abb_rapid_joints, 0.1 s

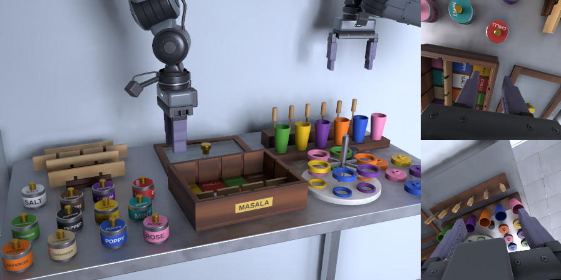R joints 10 1 -44 105 21 -112 24, 377 -5 217, 0 0 -100, 0 -100 0, 94. L joints 5 96 -82 120 -15 -23 23, 102 468 117, 0 -1 -100, 96 28 -1, 40. Torso joints 756. Base. Camera -786 469 479, 92 -8 -37, -8 -100 0
T_ROB_R: MoveAbsJ [9.5,1.5,-44.4,104.6,21.2,-111.8,24.1], vmax, fine, tool0;
T_ROB_R: g_MoveTo 94.0;
T_ROB_L: MoveAbsJ [5.4,95.7,-81.9,119.6,-14.8,-22.5,23.2], vmax, fine, tool0;
T_ROB_L: g_MoveTo 40.3;
Set_torso [755.9];
Set_base [0.0,0.0,0.0];

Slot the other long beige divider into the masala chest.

T_ROB_L: MoveAbsJ [7.2,96.7,-79.0,113.6,-19.0,-15.6,23.6], vmax, fine, tool0;
Set_base [-0.2,-0.1,0.0];
